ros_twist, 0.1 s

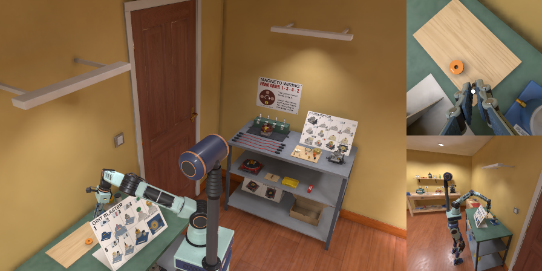R 678 0 965, 23 27 -94, 77 -64 1, 9. Base. Camera -415 1130 2307, 32 -82 -48, -93 -37 1

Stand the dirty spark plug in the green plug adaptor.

twist: {linear: {x: 0.009, y: -0.080, z: 0.086}, angular: {x: 0.00, y: 0.00, z: -0.67}}
gripper: {position: 0.000}
cmd_vel: {linear: {x: 0.000, y: 0.000}, angular: {z: 0.00}}
